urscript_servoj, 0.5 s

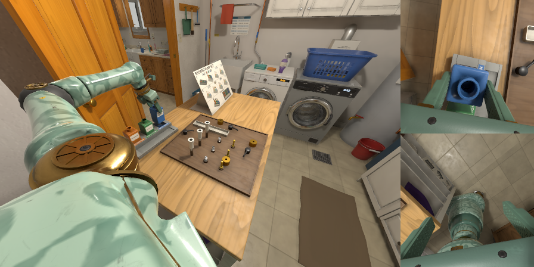R joints 127 32 -98 106 151 -110 108, 432 -115 260, 0 0 -100, 0 -100 0, 110. L joints 91 110 -84 82 119 -83 15, 302 730 138, 32 12 -94, 34 -94 -1, 52. Torso joints 303. Base. Head 55 39. Camera 129 71 489, 45 63 -63, 82 -57 0
servoj([2.2245, 0.5567, -1.7112, 1.8548, 2.6367, -1.9256, 1.8925]) # right
rq_move(0) # right
servoj([1.5854, 1.9247, -1.4606, 1.4385, 2.0763, -1.4408, 0.2643]) # left
rq_move(135) # left
set_torso([0.303])
set_base([0.000, 0.000, 0.0000])
set_head([0.9589, 0.6833])

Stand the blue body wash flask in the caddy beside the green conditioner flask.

servoj([1.5786, 1.9247, -1.4952, 1.4433, 2.0599, -1.3903, 0.2609]) # left
rq_move(142) # left
